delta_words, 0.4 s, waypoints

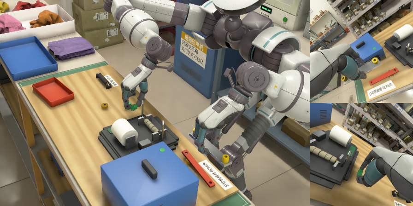R -59 899 1274, -4 100 -2, -88 -4 -48, 13, tips 21 35 153, 23 80 154, 9 56 79. L 195 781 905, 0 100 0, 85 0 53, 25, tips 21 -35 156, 31 -81 157, 4 -81 157. Base. Camera 1815, 2 57 82, 100 -3 0

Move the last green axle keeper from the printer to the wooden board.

R down 24 away 2 tipaway 0 close 12t501511497i501489497m500500500 L right 0 close 15t500462488i499517495m502518493 B500500500
